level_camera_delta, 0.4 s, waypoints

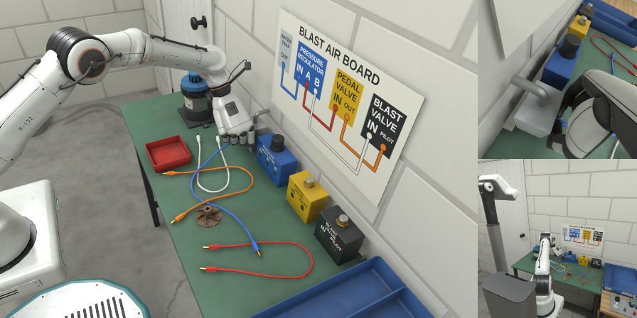R 28 757 930, 12 95 28, 41 20 -89, 0, tips 24 50 155, 26 77 157, 9 65 87, -14 62 78, -32 60 70. Base. Camera 796, 1 67 74, 100 -1 0

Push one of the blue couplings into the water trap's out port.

R497491499498500496505t499497500i499504500m500501497r500501498l500501498 B500501500
